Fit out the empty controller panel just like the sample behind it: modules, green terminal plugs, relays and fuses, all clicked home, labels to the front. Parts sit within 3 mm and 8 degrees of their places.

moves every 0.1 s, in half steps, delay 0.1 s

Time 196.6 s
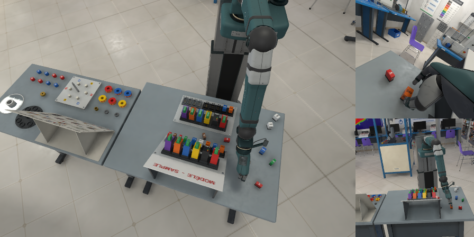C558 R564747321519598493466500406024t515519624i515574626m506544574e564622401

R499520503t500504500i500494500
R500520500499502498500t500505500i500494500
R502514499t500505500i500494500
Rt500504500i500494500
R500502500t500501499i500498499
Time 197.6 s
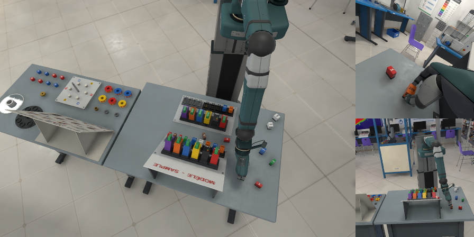C558 R564752322521597492464500407013t516526624i516564625m506544572e564627401

R505504498506466524500m500500497
R504504498507466525500
R504504500504464524500m500500497
R504504500503464525500
R505506502500464524500
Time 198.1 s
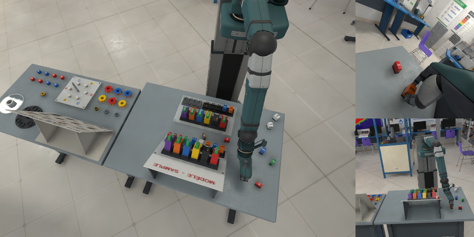C558 R564752321502600500491500400013t516526624i516564625m507544568e565627401

R507506501500466524500
R505506502498472521500
R503504503499480516500
R503504501500488509500
R501504502
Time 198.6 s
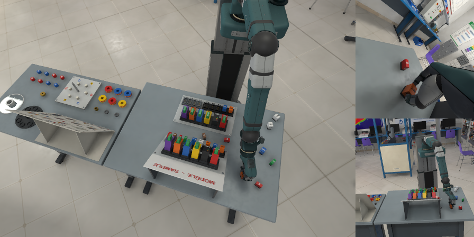C558 R564752322483599497517500402013t516526624i516564625m507544566e567627400

hold
hold
R498490501t500507499i500494498
R497472503t501514497i502487496
R494448505500502500500t502521494i503481493m500501499
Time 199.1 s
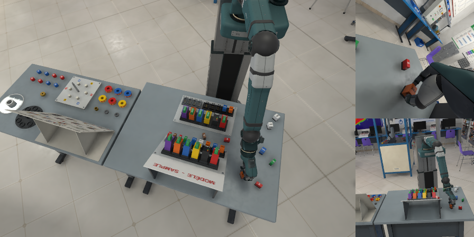C558 R564752322482598496519500402013t515526624i516564625m507544566e567626400

R491432515i503481493m500501498
R485420535501504497500i503480493m500501498
R482416561501508497500m500500498
R479428589501510497500
R475444610501510497500
